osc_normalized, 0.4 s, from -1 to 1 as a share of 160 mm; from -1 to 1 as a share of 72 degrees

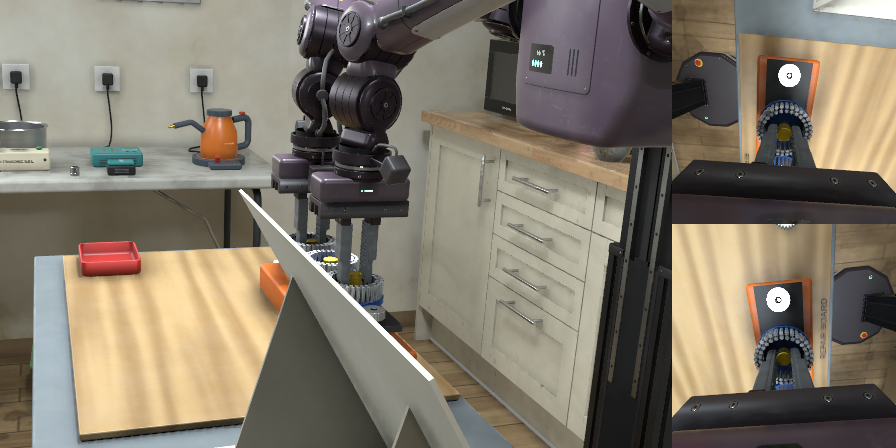R 461 -69 110, 0 0 -100, -100 1 0, 17. L 462 109 120, 1 0 -100, 100 -1 1, 17. Base. Camera 828 1040 435, -33 -91 -25, -94 33 5

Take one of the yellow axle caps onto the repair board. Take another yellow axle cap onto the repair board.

[0.001, 0.000, -0.007, 0.000, 0.000, 0.000, 1.00, -0.001, 0.002, 0.005, 0.000, 0.000, 0.000, 0.99, 0.000, 0.000, 0.000]
